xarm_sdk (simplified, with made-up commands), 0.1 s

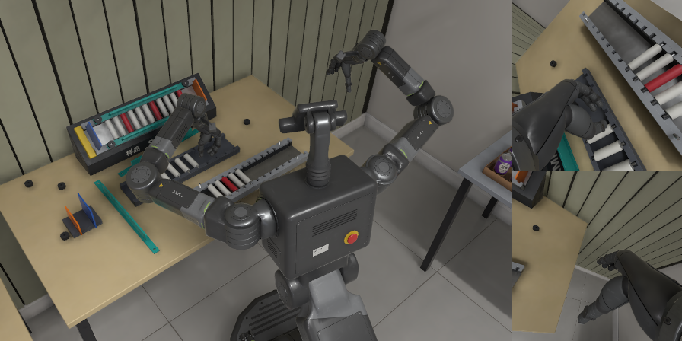R 474 -368 266, 0 0 -100, 100 0 0, 96, tips 15 -12 123, 21 106 124, 4 106 125, -13 107 122, -28 104 102. L 518 133 75, -7 31 -95, -20 93 32, 24, tips 15 -27 125, 23 -66 125, 6 -66 125, -10 -41 65, -22 -39 60. Base. Camera -657 583 1260, 61 -34 -71, -46 -89 3
right.set_servo_cartesian([473.5, -368.3, 266.3, -179.8, -0.1, 90.0])
right.set_gripper_position(850)
right.move_thumb(15.0, -12.0, 123.1)
right.move_index(21.1, 105.6, 124.2)
right.move_middle(4.0, 106.3, 125.3)
right.move_ring(-12.5, 106.7, 121.6)
right.move_little(-28.1, 104.4, 102.2)
left.set_servo_cartesian([518.3, 132.6, 75.1, 161.4, -0.3, -167.8])
left.set_gripper_position(217)
left.move_thumb(14.8, -26.8, 124.6)
left.move_index(23.5, -66.3, 125.2)
left.move_middle(5.7, -66.2, 125.0)
left.move_ring(-9.9, -40.6, 65.3)
left.move_little(-21.5, -39.0, 59.7)
base.move(0.0, 0.0, 0.0)

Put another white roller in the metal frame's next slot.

right.set_servo_cartesian([473.5, -368.0, 267.1, -179.8, -0.1, 90.0])
right.move_thumb(14.9, -12.0, 123.1)
left.set_servo_cartesian([551.8, 162.3, 65.6, 166.6, -0.2, -167.8])
left.move_thumb(14.9, -26.8, 124.7)
left.move_index(23.4, -65.8, 125.1)
left.move_middle(5.7, -66.0, 125.1)
left.move_ring(-9.9, -40.6, 65.4)
left.move_little(-20.9, -39.0, 59.0)
base.move(-0.1, 0.1, 0.0)
